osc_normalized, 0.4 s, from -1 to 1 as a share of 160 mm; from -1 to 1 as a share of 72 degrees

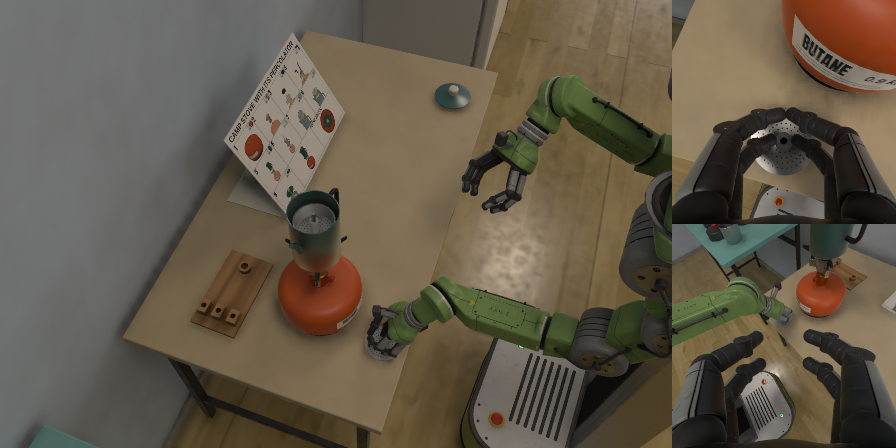R 371 -22 326, 32 67 -67, 84 -53 -13, 44, tips 18 -30 147, 18 30 147, -18 30 147, -18 -30 147. L 487 238 27, 48 18 -86, 34 -94 0, 0, tips 19 9 143, 18 -6 142, -18 -16 146, -18 17 146. Base. Camera 281 800 1382, 26 -50 -83, -90 -43 -3

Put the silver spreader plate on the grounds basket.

[0.002, 0.001, -0.001, 0.000, 0.000, 0.000, 0.30, 0.000, 0.000, 0.000, 0.000, 0.000, 0.000, 0.000, 0.000, 0.000, 0.000, 0.000, 0.000, 0.000, 0.004, 0.176, 0.000, 0.000, 0.000, 1.00, 0.000, 0.000, 0.000, 0.000, 0.000, 0.000, 0.000, 0.000, 0.000, 0.000, 0.000, 0.000, 0.000, 0.000, 0.000]
